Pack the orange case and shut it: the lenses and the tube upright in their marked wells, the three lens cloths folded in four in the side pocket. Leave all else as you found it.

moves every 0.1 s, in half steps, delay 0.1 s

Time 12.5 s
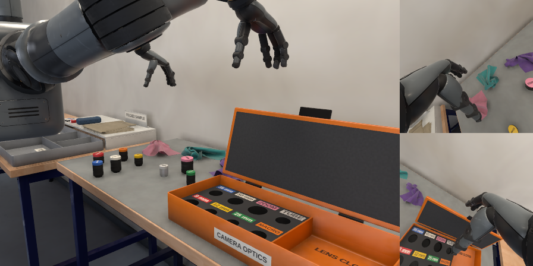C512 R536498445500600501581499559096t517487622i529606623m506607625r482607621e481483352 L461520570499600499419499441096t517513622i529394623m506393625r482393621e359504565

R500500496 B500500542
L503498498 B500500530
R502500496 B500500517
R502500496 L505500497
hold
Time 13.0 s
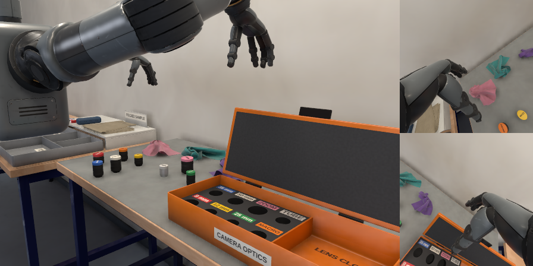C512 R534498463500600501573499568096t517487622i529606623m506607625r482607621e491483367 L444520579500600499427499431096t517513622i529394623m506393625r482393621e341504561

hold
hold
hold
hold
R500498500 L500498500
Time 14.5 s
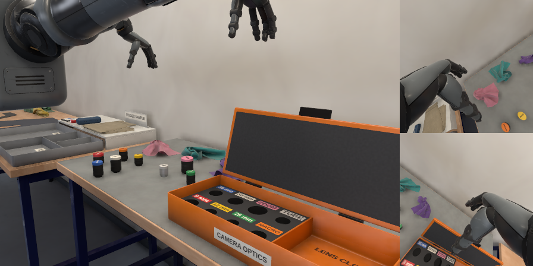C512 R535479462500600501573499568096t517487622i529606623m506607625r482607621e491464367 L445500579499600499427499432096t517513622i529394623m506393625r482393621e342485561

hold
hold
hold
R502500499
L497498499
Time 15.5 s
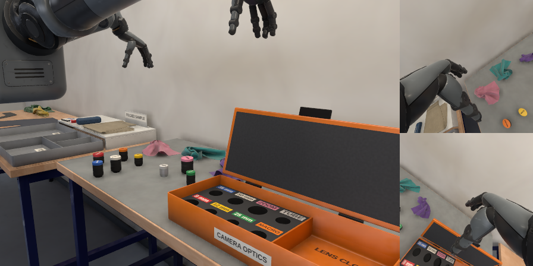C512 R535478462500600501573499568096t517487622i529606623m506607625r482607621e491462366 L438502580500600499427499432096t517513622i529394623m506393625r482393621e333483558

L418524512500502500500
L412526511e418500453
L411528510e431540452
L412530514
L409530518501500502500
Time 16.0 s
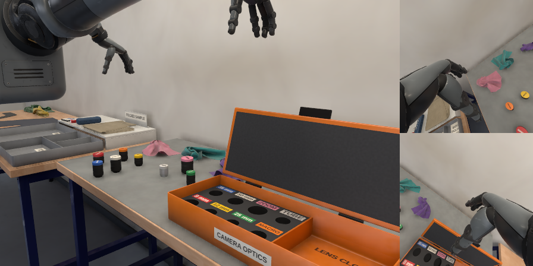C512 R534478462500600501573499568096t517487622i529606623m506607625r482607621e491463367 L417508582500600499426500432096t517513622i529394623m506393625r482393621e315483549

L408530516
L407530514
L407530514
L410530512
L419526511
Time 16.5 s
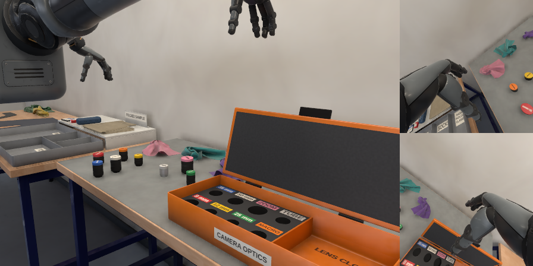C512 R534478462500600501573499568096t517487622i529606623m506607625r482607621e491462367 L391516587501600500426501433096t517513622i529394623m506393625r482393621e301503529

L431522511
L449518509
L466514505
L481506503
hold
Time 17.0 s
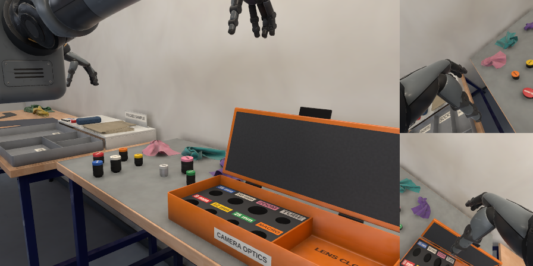C512 R534478462500600501573499568096t517487622i529606623m506607625r482607621e491462367 L379520588500600500426500433096t517513622i529394623m506393625r482393621e297508520

hold
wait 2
R496500505504500502500
R488504515510502508500
R480508527515504516500e504508502
R471508540522506524500e504508502
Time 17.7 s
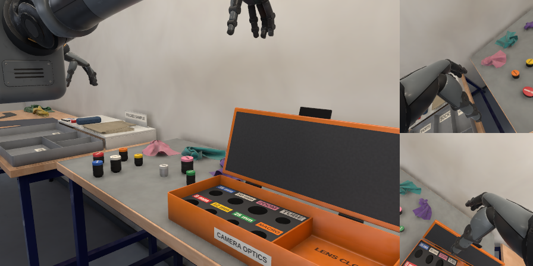C512 R533479465496600506574499567096t517487622i529606623m506607625r482607621e491463367 L378520588500600500426500433096t517513622i529394623m506393625r482393621e297508520

R461506551530510533500e505510504
R452504559539512542500e505516504
R445498566542516551500e507522503
R441490571545520563500e508524505
R443480570546524575500e508526505
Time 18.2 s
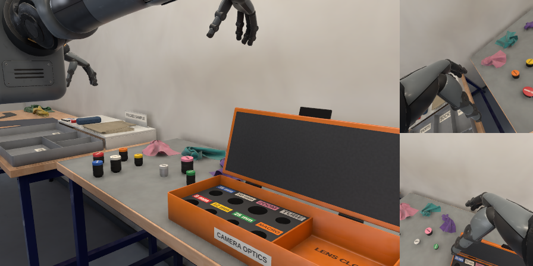C512 R519479481463585538580508560096t517487622i529606623m506607625r482607621e493468368 L379520589500600500426500433096t517513622i529394623m506393625r482393621e297508520

R449470568546530587500e507530503
R457460566547534598500e506532506
R473452558544536612500e506538506
R494450549539538624500e506538506 Le497496499
R517458541535538632500e503540505
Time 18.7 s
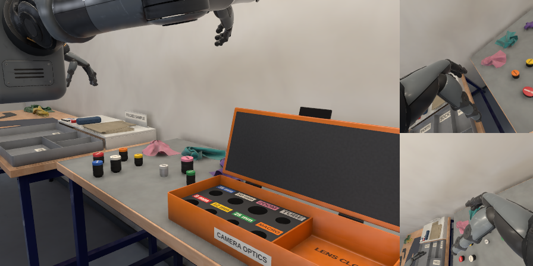C512 R507466499436510576567556549096t517487622i529606623m506607625r482607621e495477370 L379520588500600500426500433096t517513622i529394623m506393625r482393621e297508520

R539468535532540643500e504536507 L500500500
R558484527528538648500e503538508 Le500500500
R569502522524538653500
R570522520522536657500
R560548516521534658500
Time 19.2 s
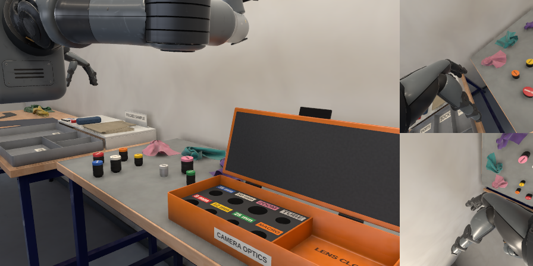C512 R524459507511441580481578560096t517487622i529606623m506607625r482607621e496487372 L379520589500600500426500433096t517513622i529394623m506393625r482393621e297507520

R544570517516534654500
R524594515507534652500
R499616513502532648500e506520520
R470632509495532641500
R447636503489532631500
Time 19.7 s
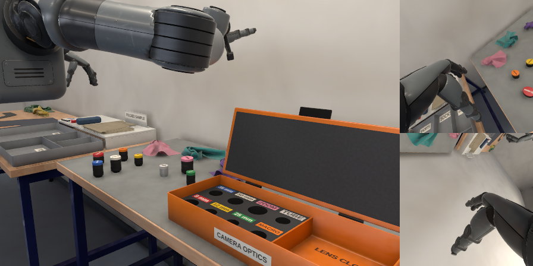C512 R533486511580510559440503580096t517487622i529606623m506607625r482607621e497494377 L379520589500600500426500433096t517513622i529394623m506393625r482393621e297507520

R426630495482532621500e505516518
R411620488475532606500e506512520
R404608481471530595500e506510520
R401592476469526582500e504512517
R409572473469524567500e504510517
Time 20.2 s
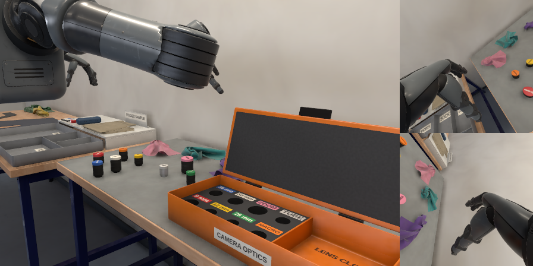C512 R510521507541587528482477596096t517487622i529606623m506607625r482607621e498498382 L379520589500600500426500433096t517513622i529394623m506393625r482393621e297507520

R418558472471520554500e503508512
R429544472475516542500e502506511
R444532476480512532500e501506509
R460520483485508521500
R476512489490506514500
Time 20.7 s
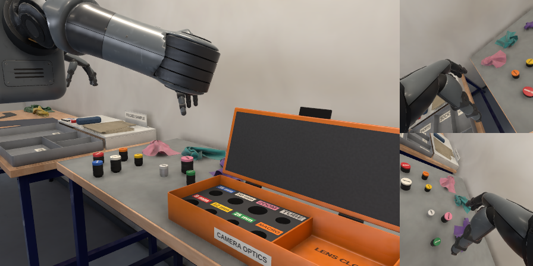C512 R491534499506600505502495600096t517487622i529606623m506607625r482607621e499500385 L379520589500600500426500433096t517513622i529394623m506393625r482393621e297507520

hold
hold
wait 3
Rr500499500
Rr502482501
Rr504452490
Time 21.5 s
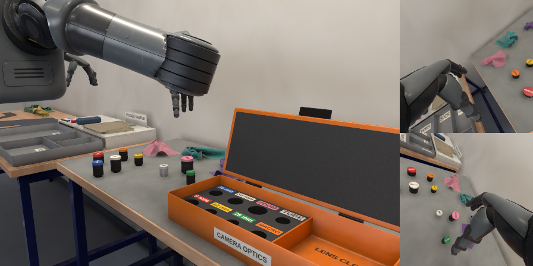C512 R487536498500600500505500600096t517487622i529606623m506607625r482606621e499500385 L379520589500600500426500433096t517513622i529394623m506393625r482393621e297507520

Rr505438462
Rr503455450
hold
Rr500497480
Rr500500492
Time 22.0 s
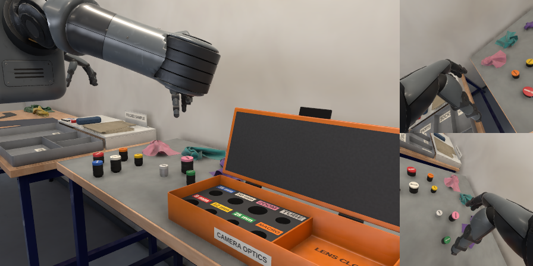C512 R487536498500600500505500600096t517487622i529606623m506607625r487541575e499500385 L379520589500600500426500433096t517513622i529394623m506393625r482393621e297507520

Rt500502501i500498501m500498500r500500495
R502508499t500507502i499493501m500492500
R504518500t500511502i499489501m500488500
R509532499t500510501i499488500m500488500
R513542499t500512500i499489500m500488500
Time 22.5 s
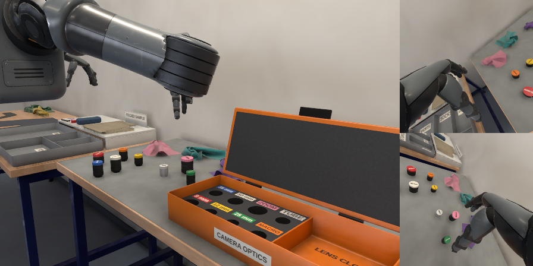C512 R488538498500600500505500600085t517495624i528596625m506598625r487540567e498502385 L378520589500600500426500433096t517513622i529394623m506393625r482393621e297507520

R515554497t500510500i499488500m500488500
R518562498t500510500i499495500m500495500
R519568497t500505500i500495500m500495500
R519568497t500504500m500497500
R519570497t500501500m500498500
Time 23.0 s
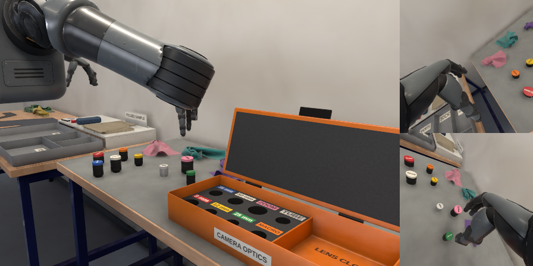C512 R492552498500600500505500600061t517508624i527585625m506586625r487540567e496506384 L379520589500600500426500433096t517513622i529394623m506393625r482393621e297507520

R519568497t500512499i500493500m500494499r500500498
R513568499t500499500i500499500m500499500r500499500
R509568499t500499500i500501500r500500501
R504560500r500500501
R500550500
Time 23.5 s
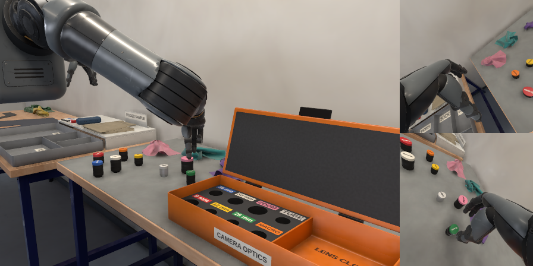C512 R497572497500600500505500600054t517511624i527582625m506582625r487540567e491514384 L379520589500600500426500433096t517513622i529394623m506393625r482393621e297507520

R498538501
R500526500
R500514500
hold
hold
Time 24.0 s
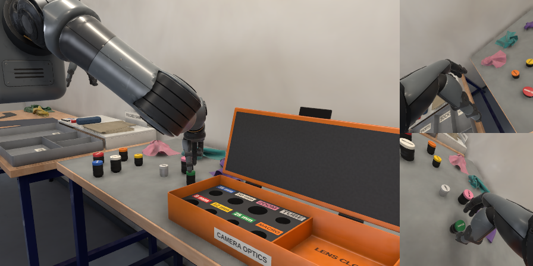C512 R496580497500600500505500600055t517511624i527582625m506583625r487540567e490517385 L379520589500600500426500433096t517513622i529394623m506393625r482393621e297507520

R499500498
hold
R500506500
R502514499
R500524500
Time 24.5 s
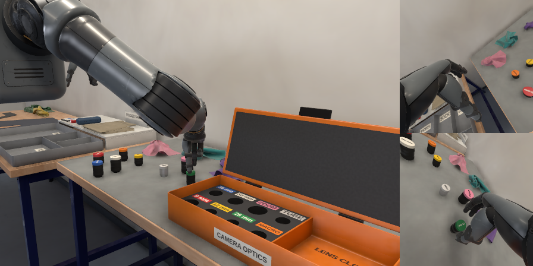C512 R496582497500600500505500600055t517511624i527583625m506583625r487540567e489518385 L379520589500600500426500433096t517513622i529394623m506393625r482393621e297507520

R500530500
R500526500
R499518498
R499510498
hold
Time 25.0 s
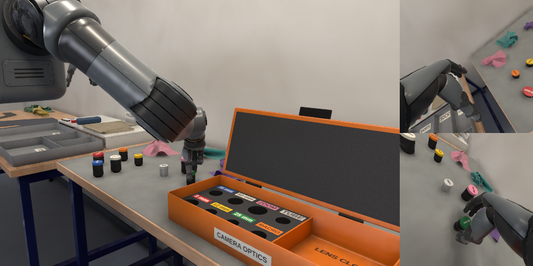C512 R496587497500600500505500600055t517511624i527583625m506583625r487540567e488520386 L379520589500600500426500433096t517513622i529394623m506393625r482393621e297507520

R500500500
hold
Rt500503500i500498500m500498500
Rt500505500i500495500m500495500
Rt500505500
Rt500504500i500495500m500495500
Rt500504500i500495500m500495500
Rt500504500i500495500m500495500
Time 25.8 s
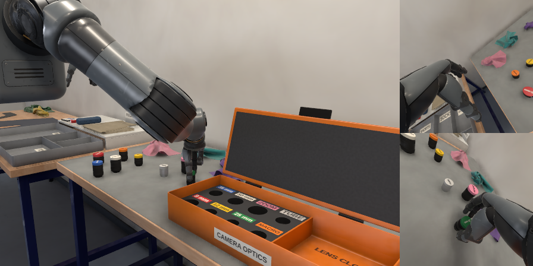C512 R496587497500600500505500600045t517516624i526577625m506577625r487540567e488520386 L379520589500600500426500433096t517513622i529394623m506393625r482393621e297507520

Rt500504500i500495500m500495500
Rt500504500i499495500m500495500
Rt500504500i499495500m500495500
Rt500505500i499494500m500495500
Rt500505500i499494500m500495500
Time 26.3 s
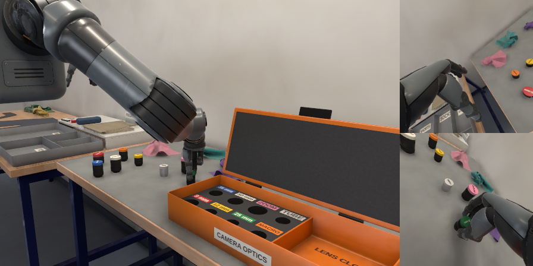C512 R496587497500600500505500600031t517522624i526569625m506569625r487540567e488520386 L379520589500600500426500433096t517513622i529394623m506393625r482393621e297507520

Rt500505500i499494500m500495500
Rt500501500i500496500m500495500
Rt500502499i500498499m500499499
Rt500508498i500497499m500498499r500500499
Rt501514497i500495498m500497498r500500497
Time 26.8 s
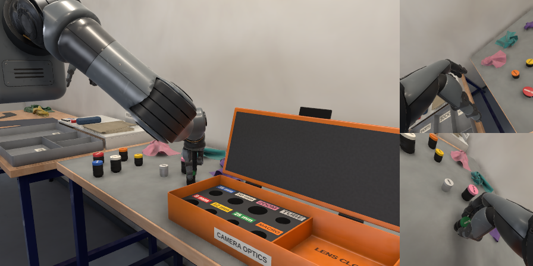C512 R496587497500600500505500600025t517523624i525564625m506564625r487540567e488520386 L379520589500600500426500433096t517513622i529394623m506393625r482393621e297507520

Rt501516496i499493498m500495498
Rt502514497m500494498r500500497
Ri499492498r500500497
Rr500500497
Rr500500497
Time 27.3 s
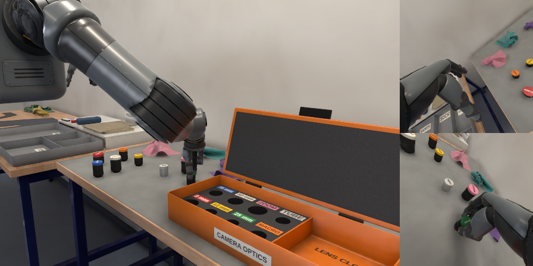C512 R496587497500600500505500600022t517525624i525564625m506564624r487540562e488520386 L379520589500600500426500433096t517513622i529394623m506393625r482393621e297507520

R500498500
R500488500r500501497
R500474500
R500458500
R502444499r500501498
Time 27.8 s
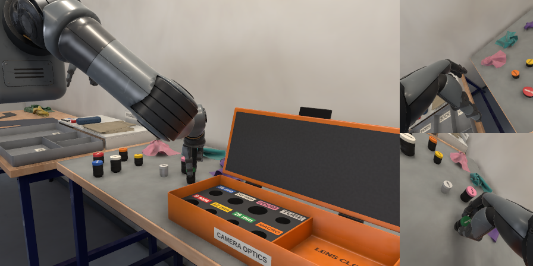C512 R496582497500600500505500600022t517525624i525564625m506564624r487541558e489518385 L379520589500600500426500433096t517513622i529394623m506393625r482393621e297507520

R503430493
R503422482
R505432459
R506450435
R505474416
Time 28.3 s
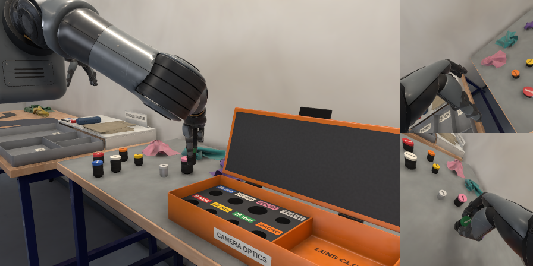C512 R497565489500600500505500600022t517525624i525564625m506564624r487542556e492506375 L379520589500600500426500433096t517513622i529394623m506393625r482393621e297507520

R507488410e485418429
R509496411e482410435
R512498411e481400448
R515500409e480384458
R521500410
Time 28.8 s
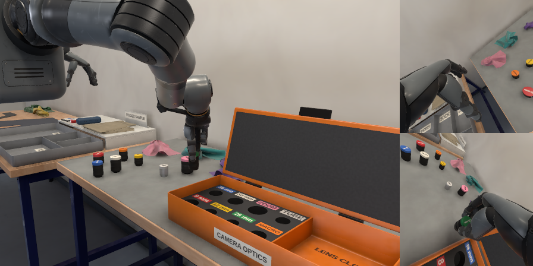C512 R499563467500600500505500600022t517525624i525564625m506564624r487542556e488487361 L379520589500600500426500433096t517513622i529394623m506393625r482393621e297507520

R524500411
R526500414
R527500431
R523500450
R521500458
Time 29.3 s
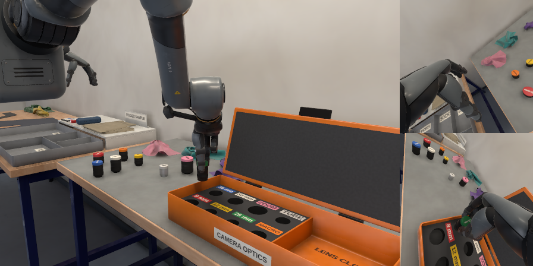C512 R506563445500600500505500600022t517525624i525564625m506564624r487542556e483453361 L379520589500600500426500433096t517513622i529394623m506393625r482393621e297507519

R520502461
R522502453497502499500
R525502446e485490491
R528502439
R531500433
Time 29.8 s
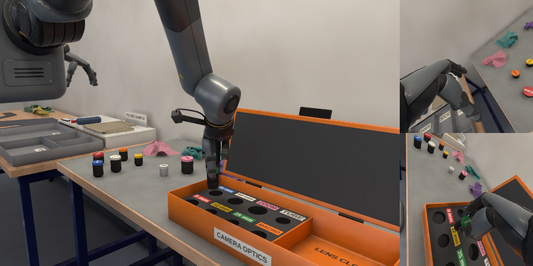C512 R512564432501600500506500600022t517525624i525564625m506564624r487542556e480449361 L379520589500600500426500433096t517513622i529394623m506393625r482393621e297507520

R535502421
R536508420
R536516422
R525532446
R512548474
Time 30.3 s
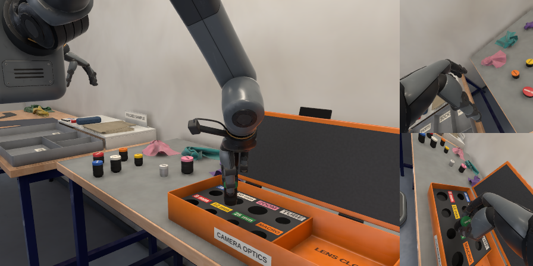C512 R521567413500600500506500600022t517525624i525564625m506564624r487542556e479450359 L379520588500600500426500433096t517513622i529394623m506393625r482393621e297507520

R505548492
R501536497
R498518501
hold
hold
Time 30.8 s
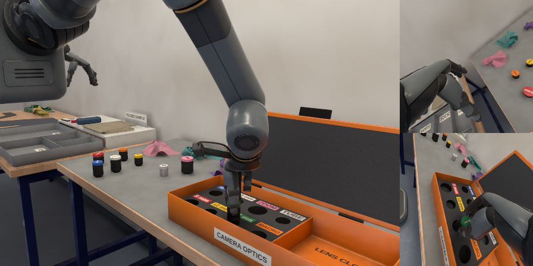C512 R522575412500600500506500600022t517525624i525564625m506564624r487542556e483455360 L379520589500600500426500433096t517513622i529394623m506393625r482393621e297507520

hold
R498500501
R497502502
R495502503
R495504503
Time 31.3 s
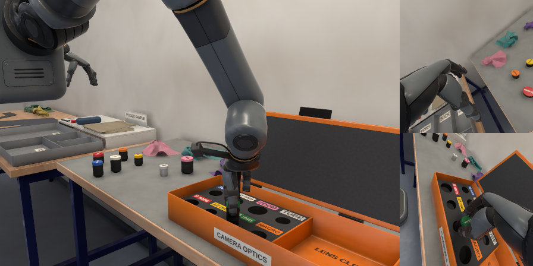C512 R521576413500600500506500600022t517525624i525564625m506564624r487542556e483455360 L379520589500600500426500433096t517513622i529394623m506393625r482393621e297507520

R498506504
R498508501
R500510500
R500510500
R500506500
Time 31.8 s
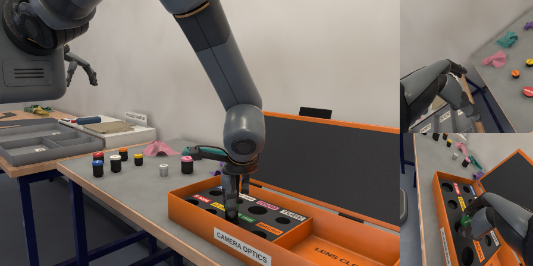C512 R521578413500600500506500600022t517525624i525564625m506564624r487542556e484457360 L379520589500600500426500433096t517513622i529394623m506393625r482393621e297507520

R500504500500498500500
hold
hold
hold
R500504500
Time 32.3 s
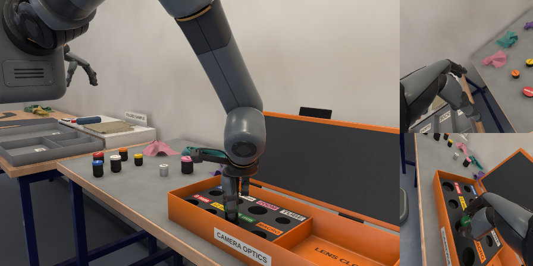C512 R521579413500600500505500600022t517525624i525564625m506564624r487542556e484458360 L379520589500600500426500433096t517513622i529394623m506393625r482393621e297507520

R500508500
R500514500
R500516500
R500514500
R500510500
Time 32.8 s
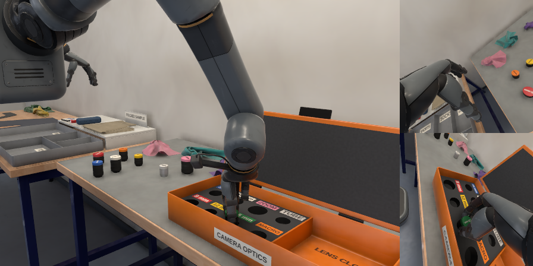C512 R521582413500600500505500600022t517525624i525564625m506564624r487542556e485460360 L379520588500600500426500433096t517513622i529394623m506393625r482393621e297507520

R500506500
hold
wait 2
Rt501507499i500496499m500497499
Rt499500500i500500501m500500501
Rt500499500i500501500m500501500
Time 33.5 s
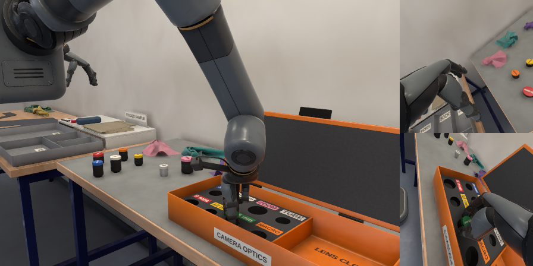C512 R521582413500600500505500600024t517524624i525565625m506564625r487542556e485461361 L378520589500600500426500433096t517513622i529394623m506393625r482393621e297507520

Rt500499500i500502500m500502500
Rt500498499i500502499m500502499
Rt500498500i500503500m500503500
Rt500492500i501512500m500509500r500499504
Rt500492500i502516500m500511500r500499505
Rt500494500i502516499r500500506
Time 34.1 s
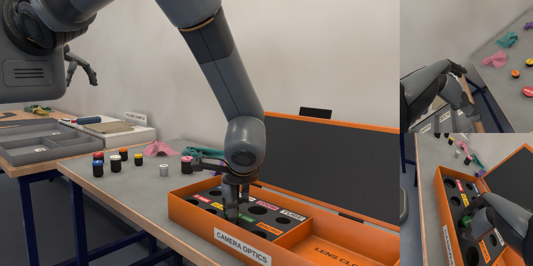C512 R521583413500600500505500600036t517519624i526571625m506571625r487541558e486461361 L378520588500600500426500433096t517513622i529394623m506393625r482393621e297507520

Rt500498500i501510499r500499506
Ri500502500r500499505
Ri500496500
Ri499494501r500500502
hold
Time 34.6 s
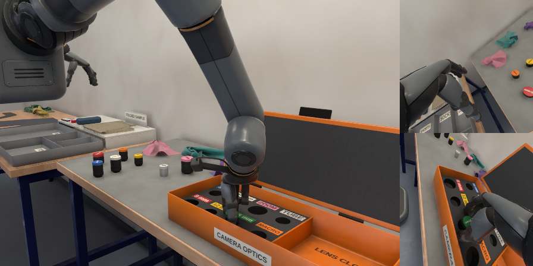C512 R521583413500600500505500600048t517515624i527581624m506578624r487540566e486461361 L379520589500600500426500433096t517513622i529394623m506393625r482393621e297507520

hold
R500488500t500498500i500502500m500503500
R500472500
R500454500
R498440504
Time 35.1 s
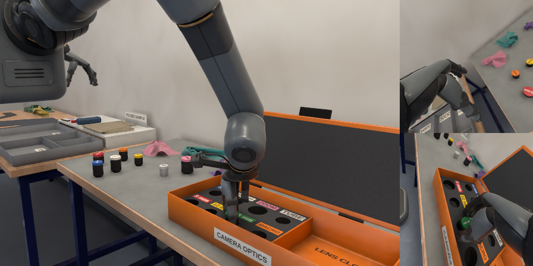C512 R521580413500600500505500600050t516514624i527580625m506580624r487540567e484459360 L379520589500600500426500433096t517513622i529394623m506393625r482393621e297507520

R488438526500496500500
R477446553500492500500
R469466574500490500500
R466484584501488502500
R461494591501486502500
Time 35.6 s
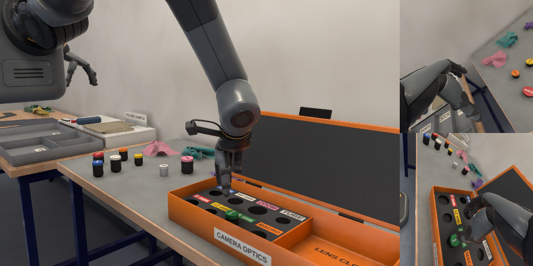C512 R516566425500600500499500600051t516513624i527581625m506581624r487540567e481451360 L378520589500600500426500433096t517513622i529394623m506393625r482393621e297507520

R462496589500486500500
R460496590502486499500
R458496591502488499500
R458496591502488499500
R462496589502490499500
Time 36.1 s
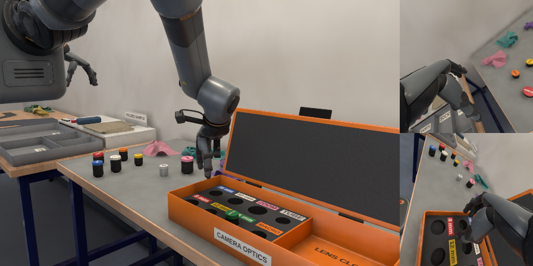C512 R506565446500600499487501599051t516513624i527581625m506581624r487540567e486459361 L379520588500600500426500433096t517513622i529394623m506393625r482393621e297507520

R461498587500492500500
R461500587500494500500
R461500587502494499500
R461500587
R459502588
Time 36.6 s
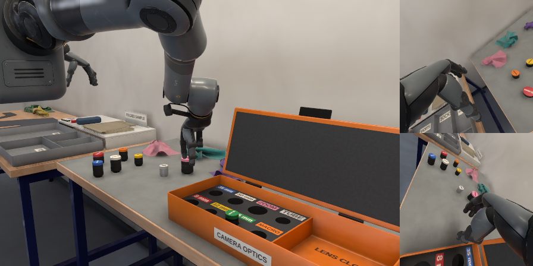C512 R496565470500600499480501598051t516513624i527581625m506581624r487540567e494478367 L379520588500600500426500433096t517513622i529394623m506393625r482393621e297507520

R456504587
R458504586
R458504586
R459502588500498500500e511558581
R459502588e508550583
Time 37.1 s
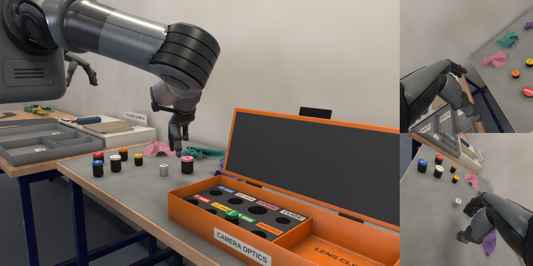C512 R483566496500600500479500598051t516513624i527581625m506581624r487540567e499502388 L379520588500600500426500433096t517513622i529394623m506393625r482393621e297507520

R459502588e502546584
R457508585e495544584
R461522577
R467542564
R482556538
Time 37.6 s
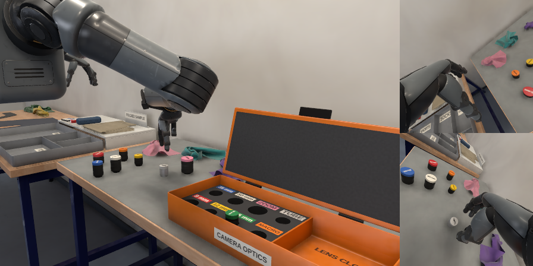C512 R473570518500600499479501598051t516513624i527581625m506581624r487540567e497514410 L378520589500600500426500433096t517513622i529394623m506393625r482393621e297507520

R494560513
R499552498
R502536496
R501520497
hold
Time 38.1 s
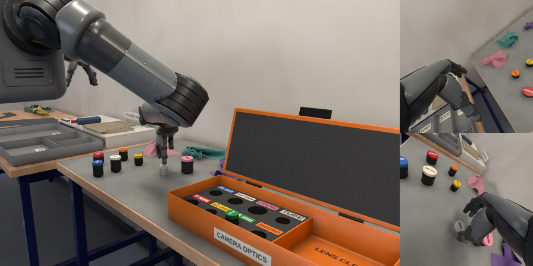C512 R471582521500600500479500598051t516513624i527581625m506581624r487540567e494519412 L379520588500600500426500433096t517513622i529394623m506393625r482393621e297507520

hold
hold
R502506499
R502516499
R500526500
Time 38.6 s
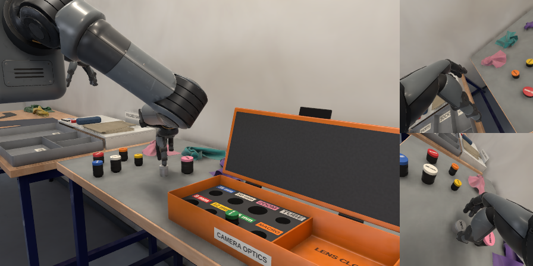C512 R472584521500600500479500598051t516513624i527581625m506581624r487540567e493520412 L379520589500600500426500433096t517513622i529394623m506393625r482393621e297507520

R498532501
R498528501
R497520499
R501510497
hold
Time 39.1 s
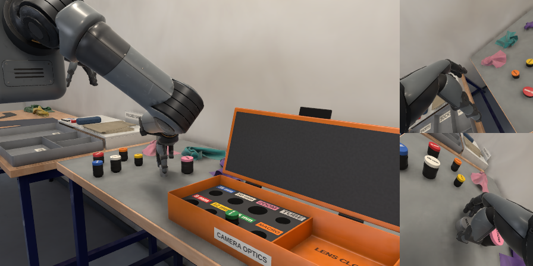C512 R471590521500600499479500598051t516513624i527581625m506581624r487540567e491522412 L379520589500600500426500433096t517513622i529394623m506393625r482393621e297507520

R500500500
hold
Rt500503500i500497500m500498500
Rt500505500i500495500m500495500
Rt500505500
Rt500505500i500495500m500495500
